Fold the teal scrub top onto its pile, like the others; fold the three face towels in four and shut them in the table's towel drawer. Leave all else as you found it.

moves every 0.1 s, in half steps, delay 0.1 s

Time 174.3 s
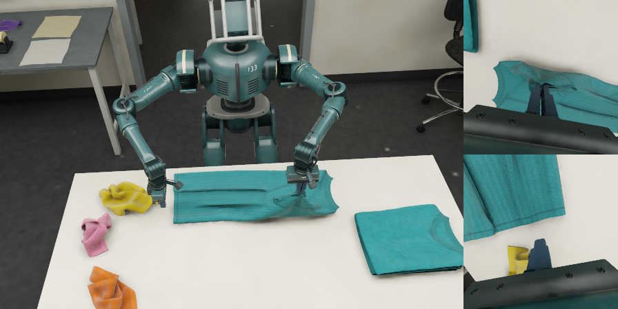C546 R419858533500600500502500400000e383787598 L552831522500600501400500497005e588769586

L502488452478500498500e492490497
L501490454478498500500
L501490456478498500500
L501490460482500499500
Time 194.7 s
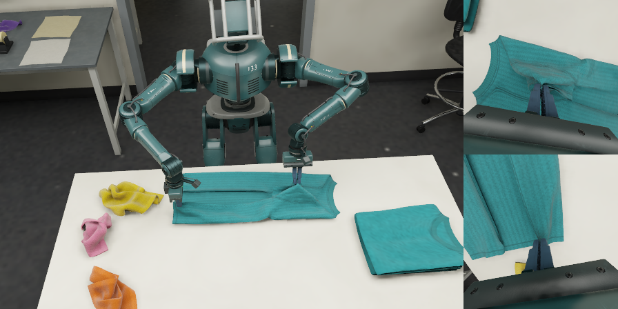C546 R435854531500600500502500400002e391787591 L552846547501595469400500497005e610769604

R488488493 L500474470506500500500
R491488487 L503478466504500500500
R493490483 L501482464
R495490482500498502500 L501486462
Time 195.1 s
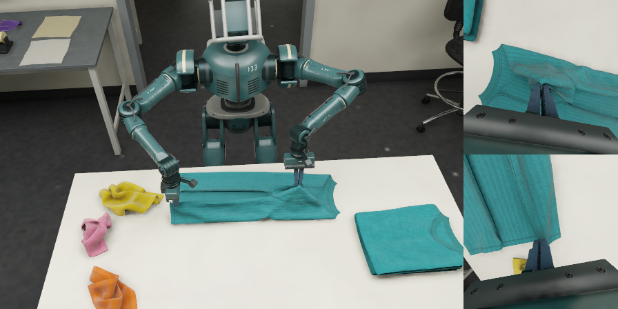C546 R433852529500600500502500400002e390786591 L553840540501597474400500498005e607766601

R495490482 L501486462
R496490480 L501486462
R495492482 L501486464
R495492482 L501486464
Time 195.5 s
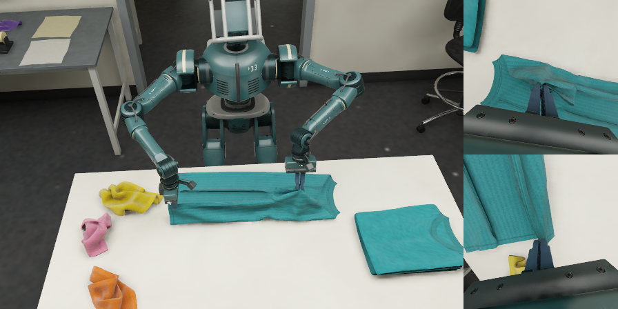C546 R432850525500600500503500400002e393785589 L553837532501597474400500498005e604766598

R495490482 L501486462
R498490480 L501486462e479494484
R498492480 L501488462e479492486
R496496478 L501492460496500500500
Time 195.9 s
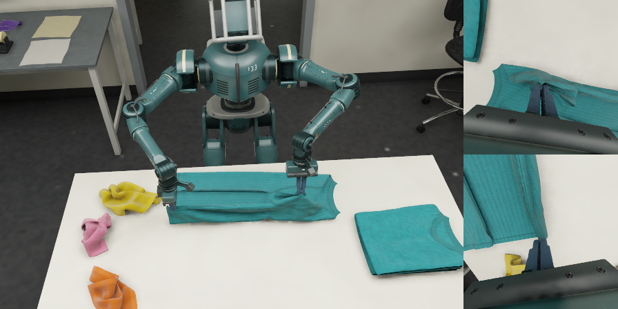C546 R431848521500600500503500400002e395785587 L553835525501597475400500498005e600766594

R496500478 L501500458494500502500
R498502478 L503504460492498501500
R498502480 L503504464492498499500
R498502480 L500502468494500500500
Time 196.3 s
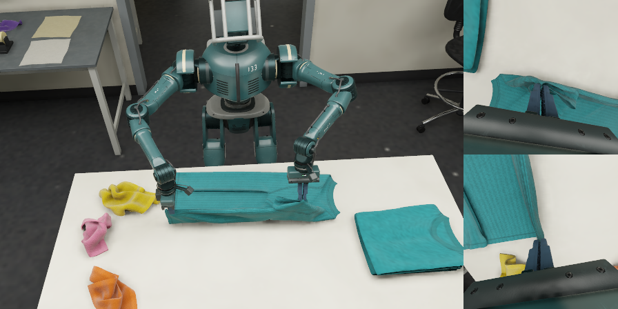C546 R430848517500600500503500400002e399785585 L553834516501596471400500497005e596767591

R495502482 L500502472496500500500
R497502486 L500502476496500500500
R497500488 L500502478496500500500
R499500490 L501500482496500500500
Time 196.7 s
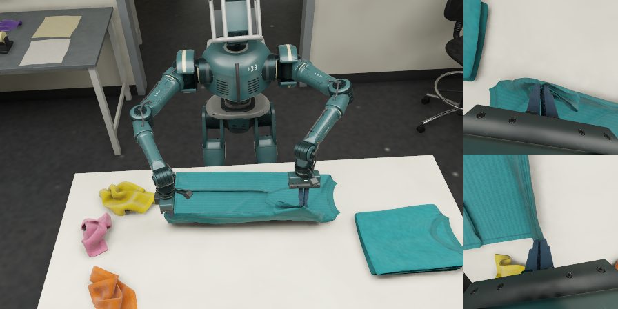C546 R430848513500600500503500400002e403786583 L553835510501595468400500497005e593768589

R499500492 L501500486
R498502494 L501500490498500500500
R500500498
hold
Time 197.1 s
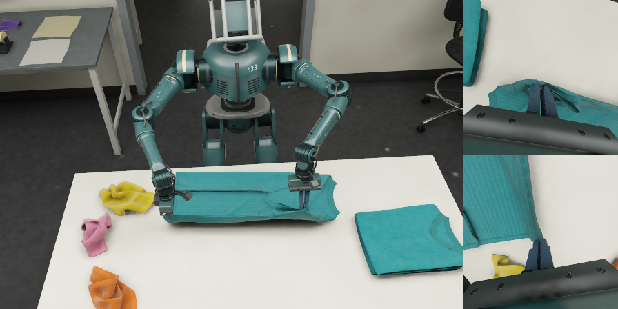C546 R429848511500600500503500400002e405786582 L553835507501594466400500498005e591769588

hold
hold
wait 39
R500500504 L502498504
R501498508 L503494508
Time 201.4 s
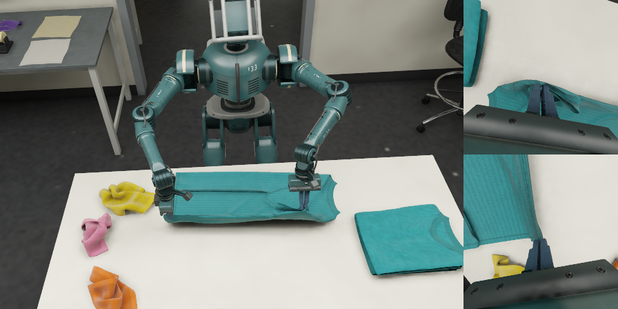C546 R430848511500600500503500400002e405786582 L553835507501594466400500498005e591769588

R501496510 L503490512
R501494512 L503490514
R501496514502502498500 L505488516
R503496516 L507488519
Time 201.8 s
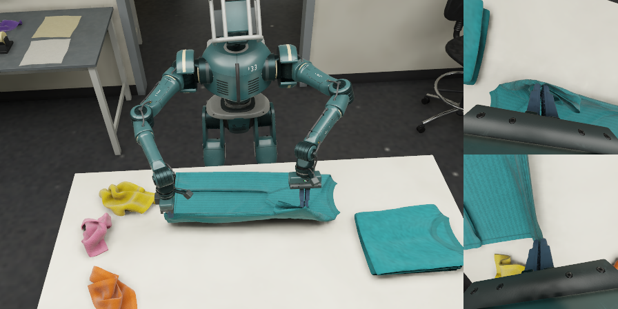C546 R430847513500600500503500400002e403785583 L554833509501594466400500498005e593768590

R503496518498500500500e479490510 L504492522e515486513
R501498518496500500500 L502498524498498500500
R501502518494500500500 L502504528
R503504518494500500500 L502510530498500502500
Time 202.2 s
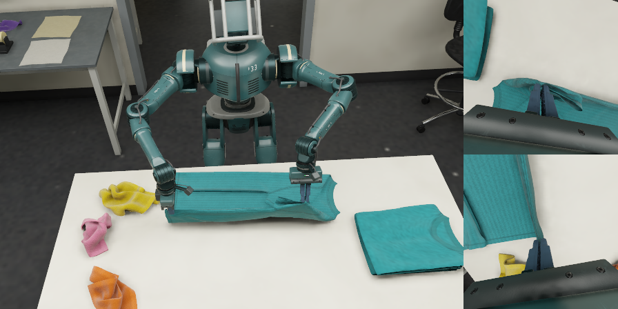C546 R430847516500600499502499400002e398784585 L555832513501594465400500497005e597766592

R502506520494500500500 L502512532496500502500
R502504520494500500500 L502512532496500500500
R500504520492500499500 L502512532496500500500
R501504518492500499500 L502512532
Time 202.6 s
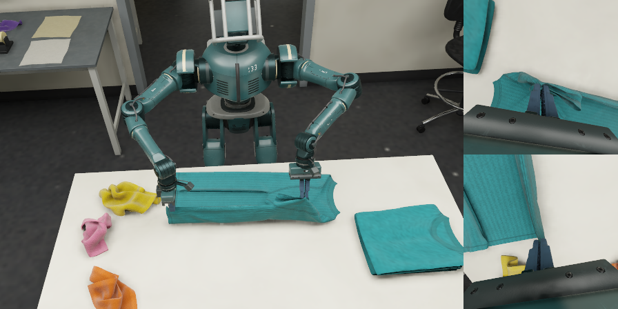C546 R431848521500600494502494400002e393784589 L555834520501593463400500497005e602766596

R501504518492500499500 L501512534496500500500
R503506518492500499500 L502512532e517496517
R500506520492500499500 L502514532496500500500
R501508518492500499500 L500516528
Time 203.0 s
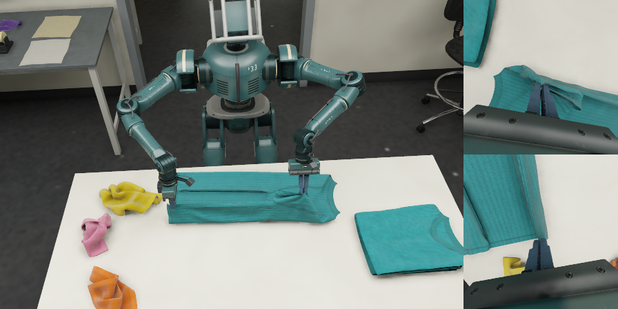C546 R431849524501599488502488401002e388784593 L556836527501592460400500497005e606766600

R501512516492500499500 L500520526498500500500
R501514516492500499500 L500524526498500500500
R501514516490500499500 L500526526496498500500
R501514516490500501500 L502526524496498500500
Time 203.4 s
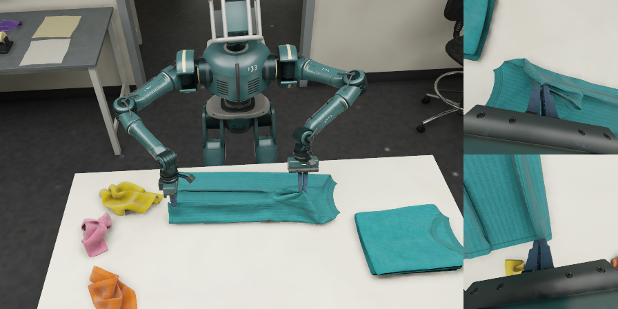C546 R431851528501598482502482402002e384785596 L555840533501591458400500498005e609768602

R501516516490500501500 L500526524
R501516516490500499500 L500524524498500500500
R501514516490500499500 L500524526496500500500
R501514516490500499500 L500524526496500502500
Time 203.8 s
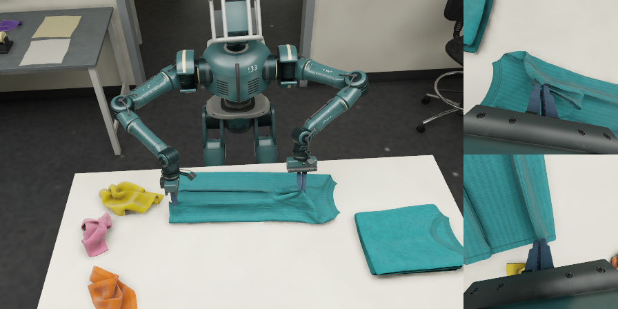C546 R431854531501597475502475403002e381786600 L556846538501590456400500497005e611770604

R501514516490500499500 L500526524496500502500
R501514516490500499500 L500526524e504506504
R501516514490500499500 L500526522498500500500e502506502
R501518512492500501500 L501522518
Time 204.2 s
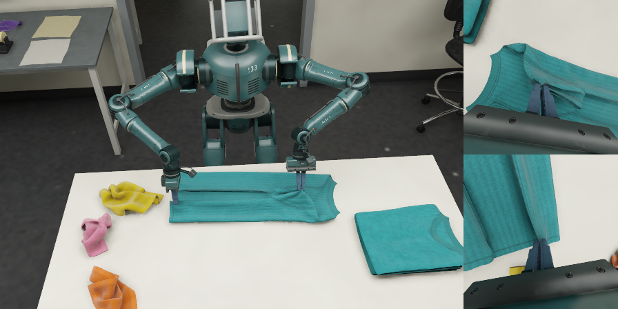C546 R431857535501595468502468405002e378788604 L556851543501589454400499497005e613773606

R501518510492500501500 L501522514
R501516508492500499500 L499522512
R501516508492500499500 L499520510
R499514508494500500500 L499516510
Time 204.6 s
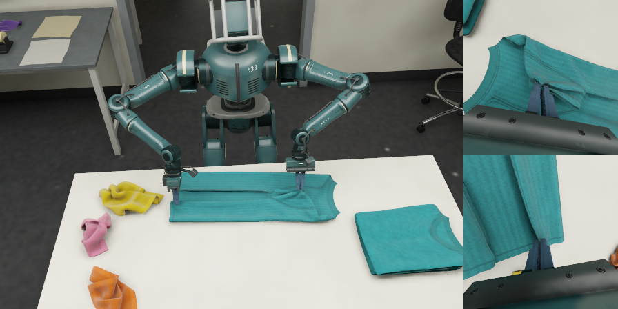C546 R432861537501592462502462408002e376789606 L556856547501588453400499497005e613775606

R499510508494500500500e496496506 L501512508
R500508506e498498504 L502510506
L500508504
hold
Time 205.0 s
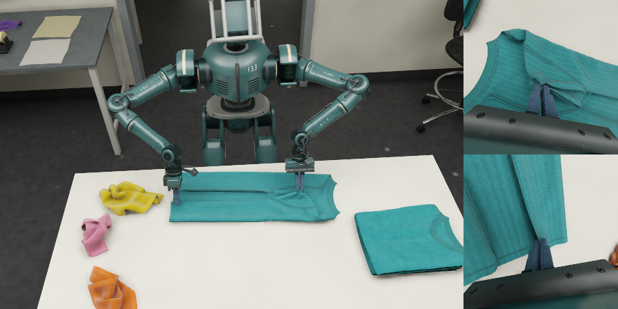C546 R432863538501591458502458409002e375790607 L556859548501588453400499497005e614776606

hold
hold
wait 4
R500504500 L499504510
R500506502498500500500 L500508520500500498500
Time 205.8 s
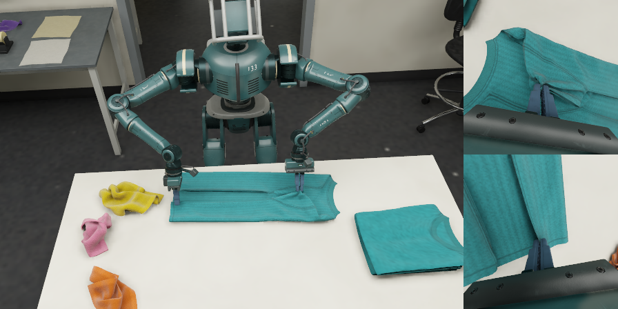C546 R432863539501591458502458409002e375790607 L555859549501588453400499497005e614776606

R500506504498500502500 L500510526
R500506504 L500510524
R502504502 L499508516500500500500
hold
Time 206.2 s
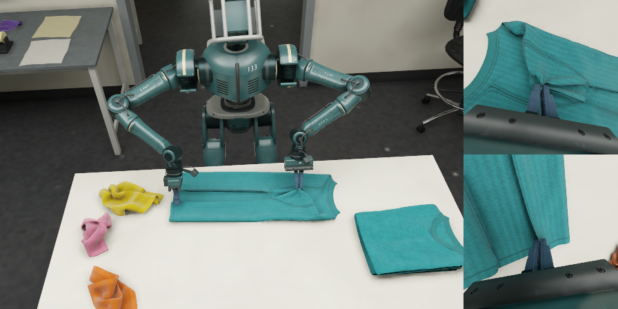C546 R432865539501591458502458409002e375790607 L555861554502588453400500497005e615778607

hold
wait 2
R500500500500500500522 L500498500498500500530
hold
L500500500500500500500
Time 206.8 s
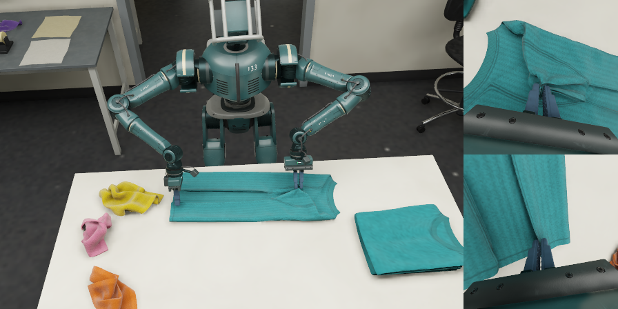C546 R432865539501591458502458409009e376791607 L555861554501588453400500498014e615778608

hold
hold
L500500500
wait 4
L500498502
R500494504504500500500 L502492506504500500500
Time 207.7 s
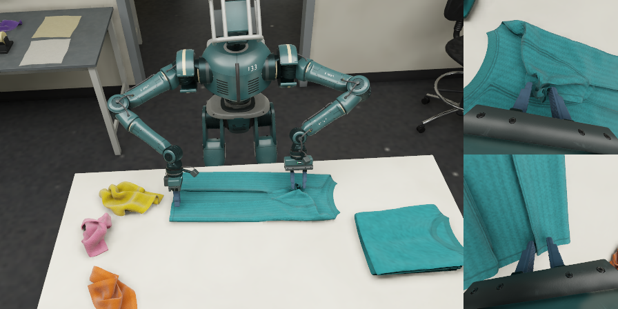C546 R432865539501591458502458409024e376791607 L555861554501588453400500498035e615778608

R499488510512500499500 L501484512510500501500e505494508
R499482516518500499500 L500474520514500501500e507496513
R499478518522500500500 L500466524518500499500e509486513
R497474510524500500500 L499464512524500500500e498480500
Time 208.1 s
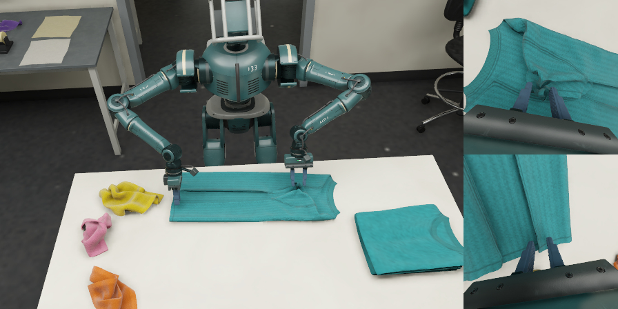C546 R431863541501593464502464407024e376789607 L555858556501591458400500498035e616777609

R496474498522500502500 L496466496528500500500e489476487
R495472486520500502500 L495468482528500502500e478474476
R496470478518500499500 L496470474528500502500
R494470475518500499500 L496472470530500500500
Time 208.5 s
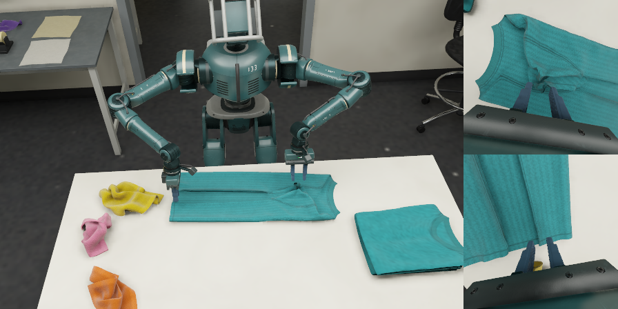C546 R431857541500598480502480402024e378786604 L555851556501597475400500498035e614772608

R494472475518500501500 L494472469530500500500
R494472475518500501500 L494472471530500500500
R496472478516500499500 L496472474526500502500
R495478482512500499500 L496478478522500502500
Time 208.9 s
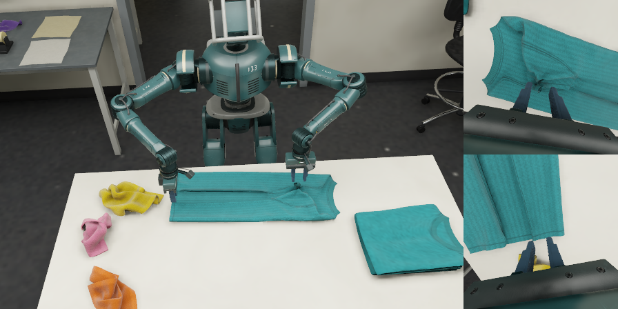C546 R430851536500600493502493400024e382784598 L554845550500600497400500498035e607769600

R495486488508500501500 L497484484516500501500
R496492494 L499492492
R500496498502500500500
R500500500
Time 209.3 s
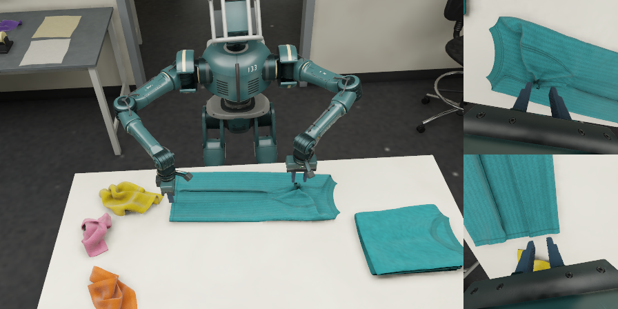C546 R429847533500600499503499400024e385783595 L554841546499600509400500498035e603769596

hold
hold
L500506496
L501512492
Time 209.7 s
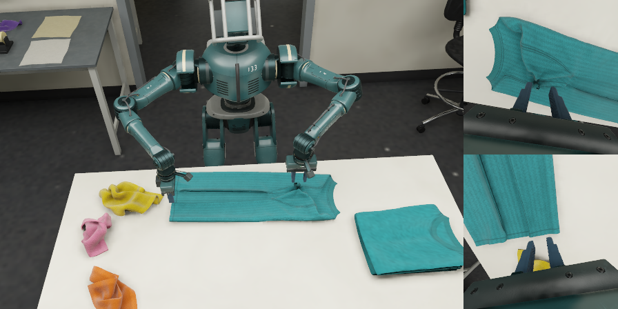C546 R429847533501600500503500400024e386783595 L554841546499600509400500498035e603769596

L501518490498500498500
L501520488496500498497
L499522486496500500500
L499526482494500502500
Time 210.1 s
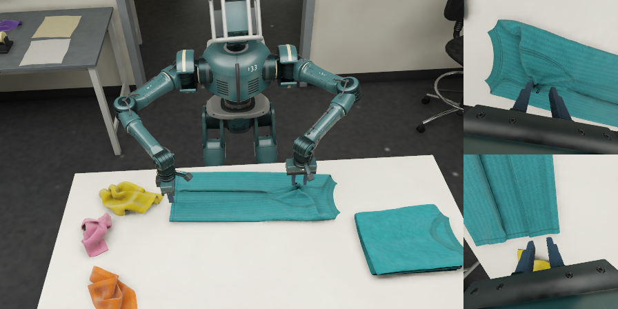C546 R429847533500600500503500400024e386783595 L554844544500600507400501498032e601771595

L502532478494500500500
L502536476494498500496
L500536476494498500500e487510489
L500536478494500500500
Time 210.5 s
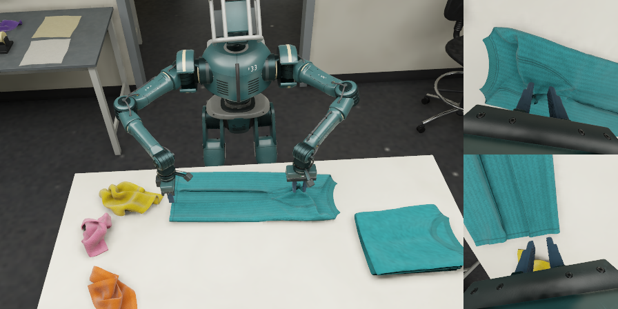C546 R429847533500600500503500400024e386783595 L554851540500600503400500497028e600774593

L501536486
L500540498498500500500
L500538506
L499534514
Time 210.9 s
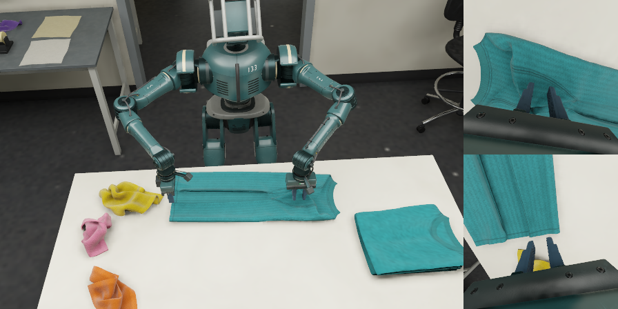C546 R429847533500600500502500400024e386783595 L554858537500600501400501497028e598777591

L500522524
L501510536
L501502542
L501502542
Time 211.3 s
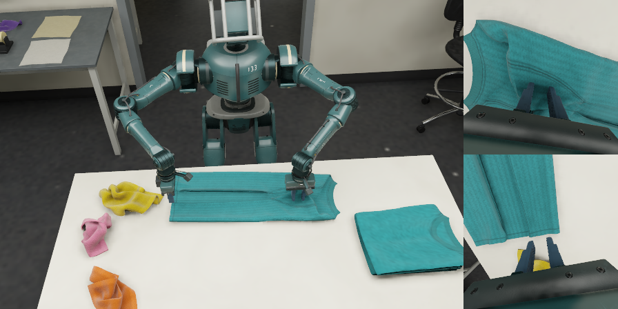C546 R429847533500600500502500400024e386783595 L554864542501600500400501497028e600779593

L501502542e521490518
L501504542e517490515
L501504542
L499504542
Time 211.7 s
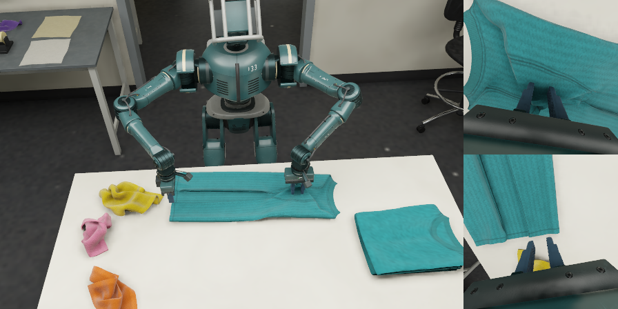C546 R429847533501600500502500400024e386783595 L554864551500600500400500497028e604777596

L499502538
L501504534
L500504528
L500504524
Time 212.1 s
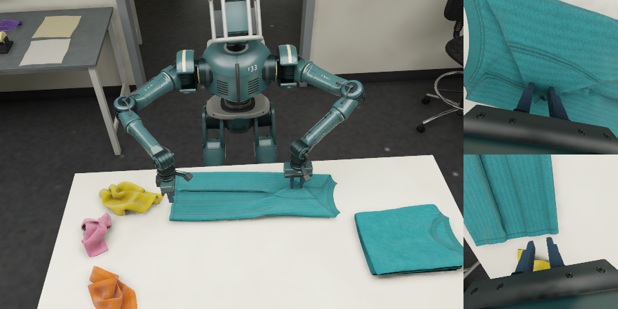C546 R429847533501600500503500400024e386783595 L554865559500600500400500497028e608777600

L500504520
L501502516
L499502510
hold
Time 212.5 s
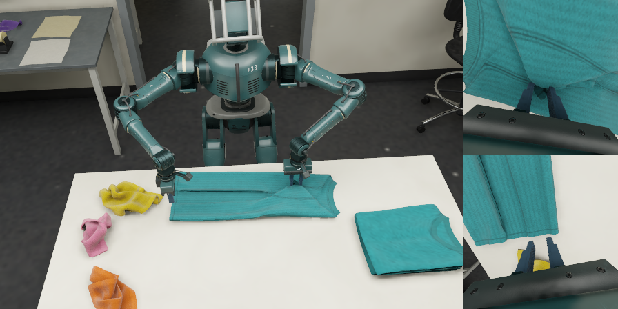C546 R429847533500600500502500400024e386783595 L554865563500600500400500497028e609778601

hold
hold
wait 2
L500486500500500500504
L500470498500500500511
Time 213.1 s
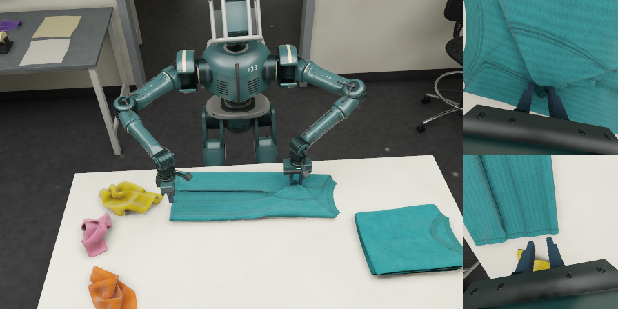C546 R429847533500600500502500400024e386783595 L554865564500600501400500497028e609778601

L498454498498502500500e505476508
L494448500498502500504e505474508
L473454508e492476495
L451466516502500502503e481482483
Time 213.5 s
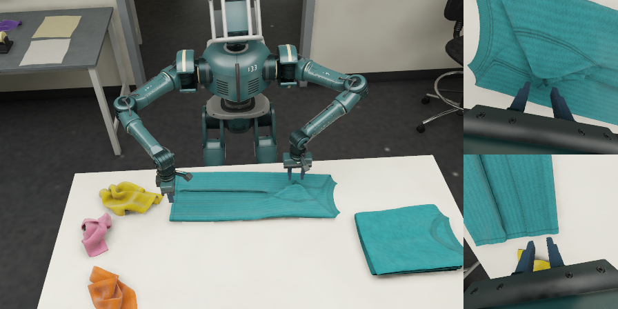C546 R429847533500600500502500400024e386783595 L553856564500600499400500498041e610774603

L438472521
L438472521500500500500
L438474521
L438474521500500500505
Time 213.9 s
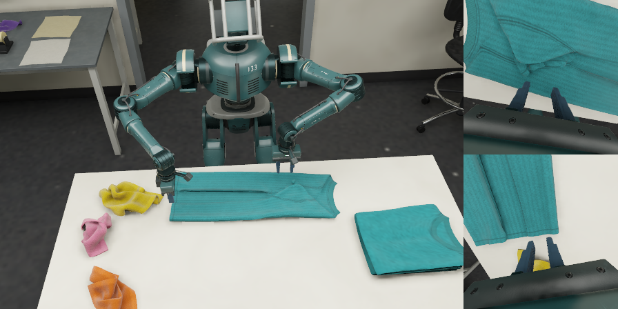C546 R429847533500600500503500400024e386783595 L541850568500600500400500498044e606770598

L440474520
L444476520e462482475
L455482515e465484479
L467486510e477488486
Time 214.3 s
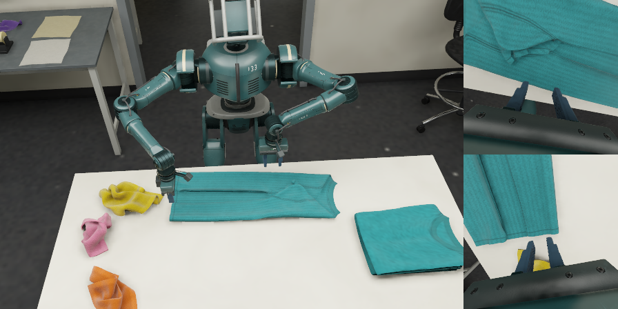C546 R429847533500600500503500400024e386783595 L528845572500600500400500498049e598767593

L483492507
hold
hold
hold
B501498500
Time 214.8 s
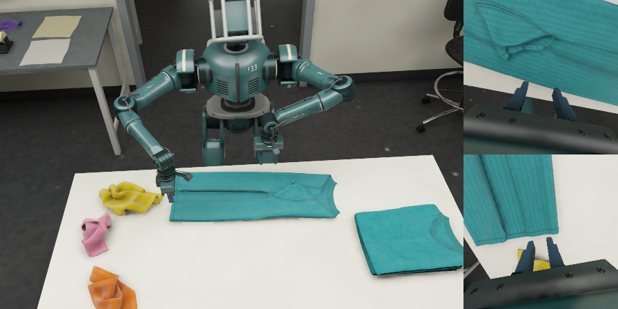C546 R429847533500600500503500400024e386783595 L525843573500600500400500498049e595766591

B502492500
B505483500
B507475500
B508471499
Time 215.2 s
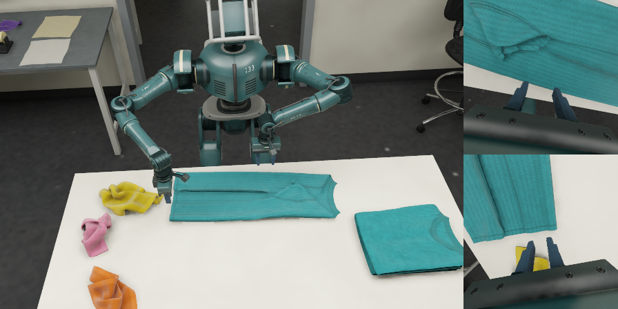C546 R424847532500600500503500400024e382783594 L521843572500600499400500498049e592766590

B508471499
L500500500 B508474500
B506480500
B503489500
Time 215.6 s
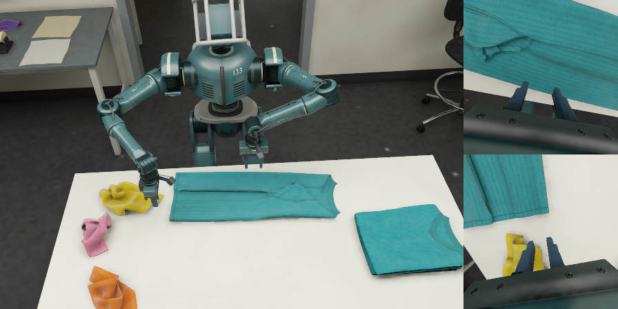C546 R412847528501600500502500400024e371783590 L509843568500600500400500498049e580766586

hold
hold
hold
hold
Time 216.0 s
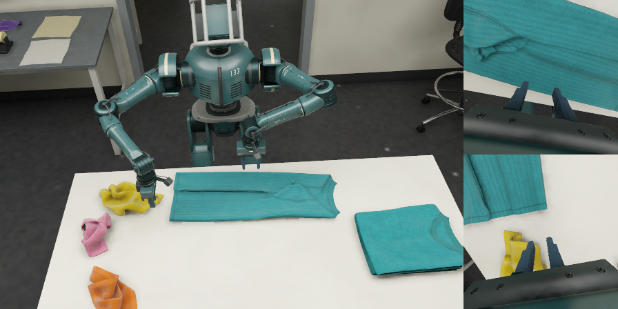C546 R411847528500600500502500400024e368783590 L508843568500600500400500498049e577766585

hold
hold
R502502500500494500500 L492502501
R506504500500488500500 L480504503
R508504499500484500500 L470506504
